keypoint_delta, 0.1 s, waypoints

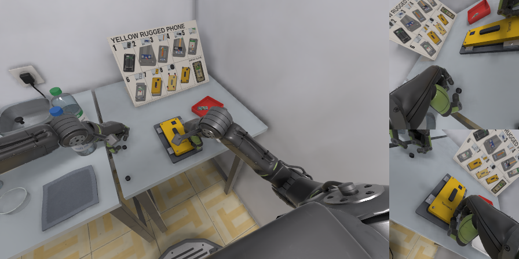R -5 508 370, 2 100 -3, -48 4 87, 3, tips 18 33 106, 19 59 108, 6 44 67, -10 42 59, -22 40 54. L -270 518 374, 1 100 0, -27 0 -96, 13, tips 18 -27 106, 17 -67 108, 7 -43 74, -10 -40 66, -21 -39 60. Base. Head -23 49. Camera 537, 0 75 66, 100 0 0

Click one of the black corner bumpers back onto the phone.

R499501500498499504503499496t500501500i501495497m500500499r500500500l501501499 L500501501499499496501499504t500500500i500500500m500499499r500500500l500500500 B500500500
